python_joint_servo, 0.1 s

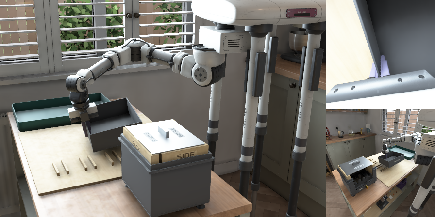R joints 55 100 -103 97 -78 86 130, 730 -91 55, -16 -6 -99, -99 3 16, 3. Torso joints 622. Base. Camera 957 1464 711, -32 -89 -33, -94 33 1
arm.servo_j([0.964, 1.744, -1.796, 1.688, -1.369, 1.493, 2.274])
arm.gripper.move(0.003)
torso.move(0.622)
base.move(0.000, 0.000, 0.000)

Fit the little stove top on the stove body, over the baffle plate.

arm.servo_j([1.038, 1.753, -1.759, 1.779, -1.400, 1.422, 2.272])
arm.gripper.move(0.000)
